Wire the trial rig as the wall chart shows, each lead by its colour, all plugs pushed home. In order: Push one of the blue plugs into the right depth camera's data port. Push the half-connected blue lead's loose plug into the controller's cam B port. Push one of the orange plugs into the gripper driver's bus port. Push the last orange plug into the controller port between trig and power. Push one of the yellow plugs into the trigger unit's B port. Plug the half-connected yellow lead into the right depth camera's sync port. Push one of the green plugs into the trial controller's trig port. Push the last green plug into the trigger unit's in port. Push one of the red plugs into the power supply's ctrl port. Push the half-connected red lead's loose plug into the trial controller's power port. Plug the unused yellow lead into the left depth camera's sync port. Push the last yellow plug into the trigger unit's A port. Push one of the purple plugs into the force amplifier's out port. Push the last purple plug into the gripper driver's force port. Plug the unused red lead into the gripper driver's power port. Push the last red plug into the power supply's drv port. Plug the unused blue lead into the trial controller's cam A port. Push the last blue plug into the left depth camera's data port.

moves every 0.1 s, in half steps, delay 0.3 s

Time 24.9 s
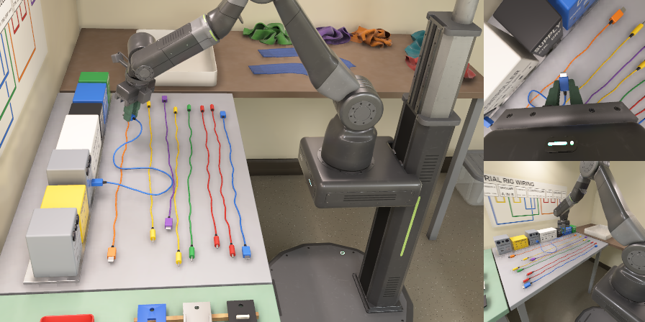C534 R433698589476596513546499589016e520586572

R496510384500444500500
R481530403500456500500
R468552432499470501500
R460556463497484500500
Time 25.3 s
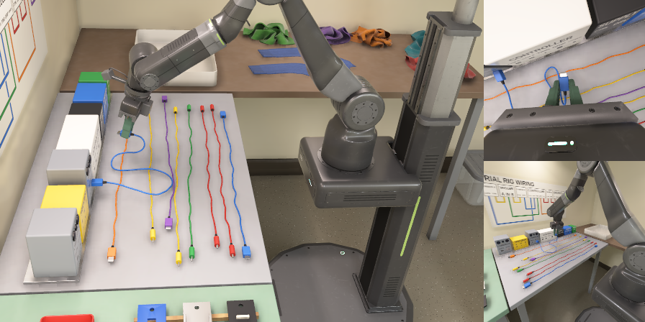C534 R434699565473596502504499600016e522585563

R465544484
R480522498
R494506500
hold
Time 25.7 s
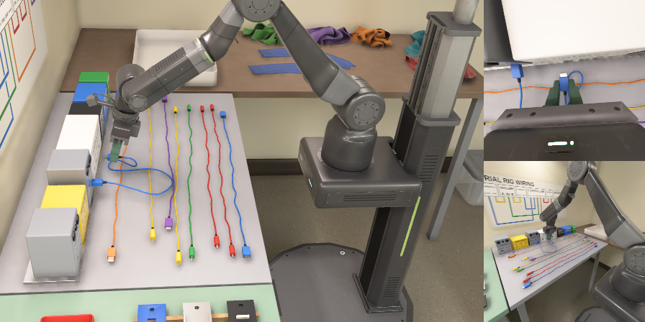C534 R426710555474596497489500599016e513595558

hold
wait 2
R500498503
hold
hold
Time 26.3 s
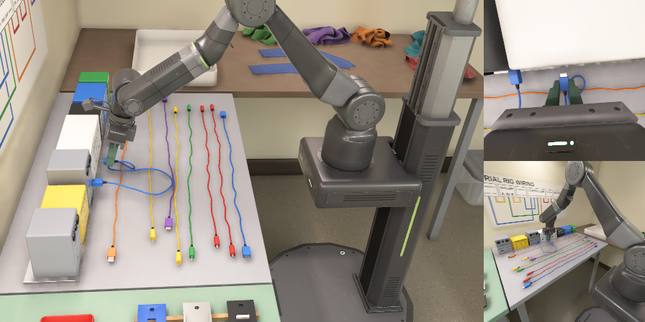C534 R425711555473596497489500599016e512596558

hold
R499498501
R494500503
R492500503500498500500
R492498500
R490498499
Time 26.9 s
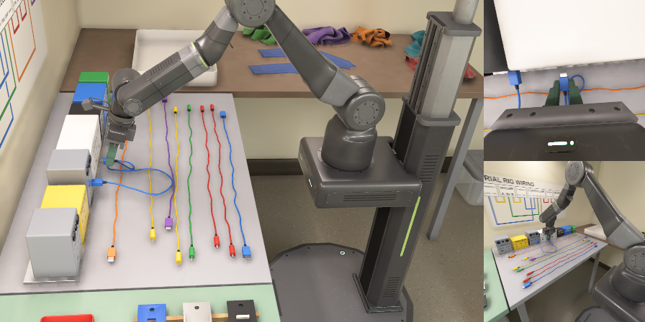C534 R424711555473596497489500599016e512596558

R490498499
R490498499
R490498499
R487498499
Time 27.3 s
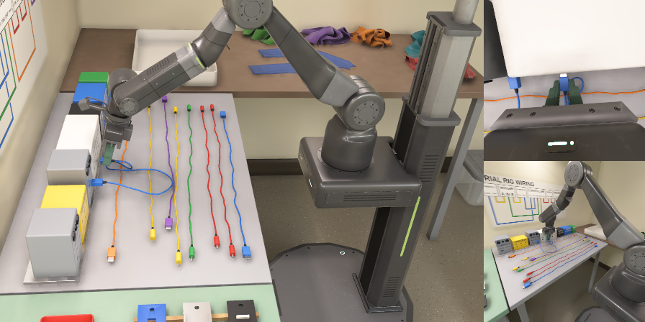C534 R422711555474596497489500599016e510597558

R484498499
R482498499
R482500499
R492500500
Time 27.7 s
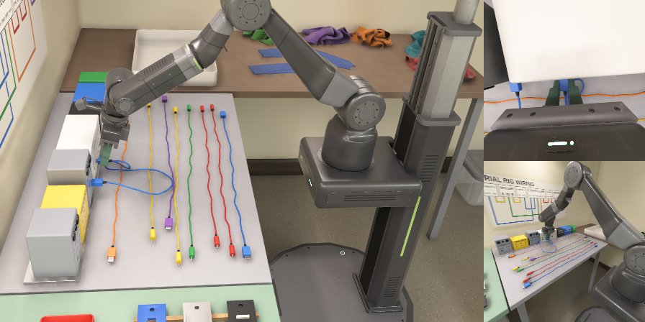C534 R421711555475597497488500599016e509599558

R497498500
R500498500
hold
hold
